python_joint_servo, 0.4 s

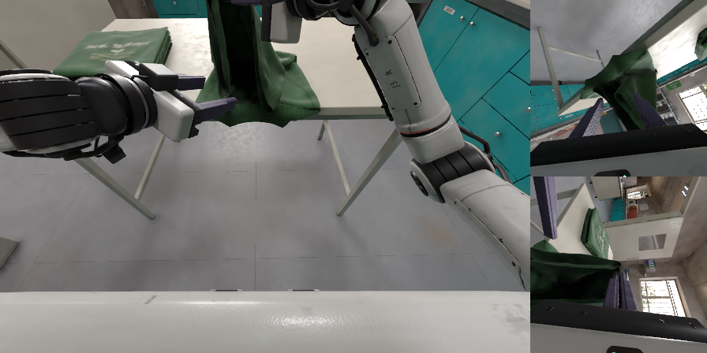R joints 64 14 -39 99 -135 55 -62, 621 73 1032, 67 72 -16, 29 -6 95, 3. L joints 85 58 -79 140 -145 64 51, 504 101 903, 82 -38 -42, 52 81 27, 70. Torso joints 166. Base. Head 0 55. Camera 142 0 1124, 57 0 -82, 0 -100 0
right.servo_j([1.114, 0.238, -0.675, 1.733, -2.363, 0.958, -1.075])
right.gripper.move(0.003)
left.servo_j([1.483, 1.011, -1.382, 2.444, -2.532, 1.108, 0.897])
left.gripper.move(0.070)
torso.move(0.166)
base.move(0.000, 0.000, 0.000)
head.move(-0.001, 0.958)

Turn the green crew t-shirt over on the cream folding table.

right.servo_j([1.113, 0.239, -0.675, 1.733, -2.361, 0.957, -1.078])
right.gripper.move(0.000)
left.servo_j([1.466, 0.960, -1.379, 2.415, -2.554, 1.140, 0.943])
